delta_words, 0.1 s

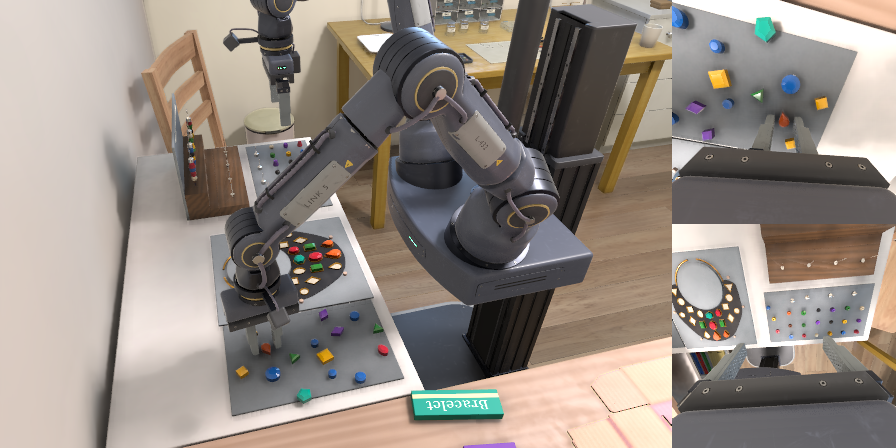R -117 463 1012, 0 100 0, -26 0 97, 110. L -116 673 555, 0 100 0, -93 0 -37, 27. Camera 1497, 0 61 79, 100 0 0

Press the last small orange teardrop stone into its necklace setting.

R right 0 L down 3 tipaway 0
